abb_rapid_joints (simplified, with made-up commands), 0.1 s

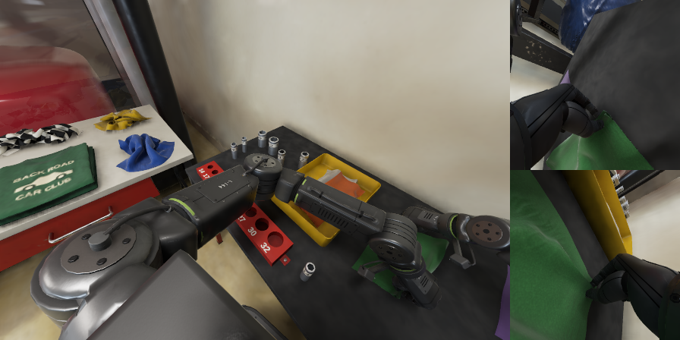R joints 79 45 -95 81 99 -36 -53, 618 -181 13, 33 -9 -94, 26 96 0, 0, tips 12 32 105, 13 47 106, 6 37 62, -8 34 55, -18 33 50. L joints 73 6 -91 96 69 -49 -19, 402 -181 27, 25 -7 -97, 26 97 0, 0, tips 12 -31 104, 14 -44 104, 6 -38 53, -9 -36 47, -18 -35 42. Torso joints 595. Base. Head 36 44. Camera 119 48 520, 58 43 -69, 59 -81 0
T_ROB_R: MoveAbsJ [78.9,45.3,-94.9,81.3,98.8,-36.5,-53.3], v10, fine, tool0;
T_ROB_R: g_MoveTo 0.0;
T_ROB_R: Set_thumb [12.2,32.1,105.0];
T_ROB_R: Set_index [13.5,47.1,106.4];
T_ROB_R: Set_middle [5.6,36.9,61.8];
T_ROB_R: Set_ring [-8.0,33.6,55.5];
T_ROB_R: Set_little [-18.0,32.7,50.0];
T_ROB_L: MoveAbsJ [73.0,6.0,-90.9,95.7,69.3,-49.5,-18.7], v10, fine, tool0;
T_ROB_L: g_MoveTo 0.0;
T_ROB_L: Set_thumb [11.5,-31.5,103.6];
T_ROB_L: Set_index [14.1,-44.4,104.2];
T_ROB_L: Set_middle [5.9,-38.0,52.9];
T_ROB_L: Set_ring [-8.9,-36.0,46.8];
T_ROB_L: Set_little [-18.3,-35.1,42.5];
Set_torso [595.3];
Set_base [0.0,0.0,0.0];
Set_head [36.2,43.6];

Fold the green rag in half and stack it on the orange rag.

T_ROB_R: MoveAbsJ [78.6,45.2,-94.9,80.8,98.9,-36.5,-53.7], v30, fine, tool0;
T_ROB_R: Set_thumb [13.0,37.0,104.6];
T_ROB_R: Set_index [14.4,40.5,105.3];
T_ROB_R: Set_middle [5.6,36.9,61.9];
T_ROB_R: Set_ring [-8.0,33.7,54.9];
T_ROB_R: Set_little [-17.7,32.9,49.3];
T_ROB_L: MoveAbsJ [73.0,5.9,-90.9,95.5,69.5,-49.5,-18.9], v10, fine, tool0;
T_ROB_L: g_MoveTo 0.3;
T_ROB_L: Set_thumb [13.7,-43.1,99.5];
T_ROB_L: Set_index [16.0,-32.9,99.3];
T_ROB_L: Set_middle [5.8,-37.5,53.3];
T_ROB_L: Set_ring [-9.1,-36.3,46.6];
T_ROB_L: Set_little [-17.9,-35.0,42.4];
